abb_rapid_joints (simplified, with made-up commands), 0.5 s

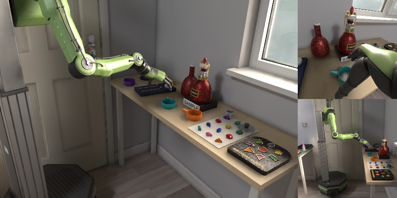R joints 0 27 91 -49 75, 531 -376 886, 41 20 -89, 56 -82 8, 96, tips 15 -12 123, 21 106 124, 4 106 125, -13 107 122. Torso joints 829. Base. Camera -447 -1225 1378, 66 63 -41, 69 -72 2
MoveAbsJ [-0.3,27.1,90.7,-48.6,74.6], v10, fine, tool0;
g_MoveTo 96.0;
Set_thumb [15.0,-12.1,123.1];
Set_index [21.1,105.7,124.2];
Set_middle [4.0,106.4,125.3];
Set_ring [-12.5,106.7,121.6];
Set_torso [829.2];
Set_base [0.0,0.0,0.0];

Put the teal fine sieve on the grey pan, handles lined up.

MoveAbsJ [4.5,27.6,71.3,-33.3,87.4], v200, fine, tool0;
Set_thumb [14.9,-12.0,123.1];
Set_index [21.1,105.6,124.3];
Set_ring [-12.6,106.7,121.6];
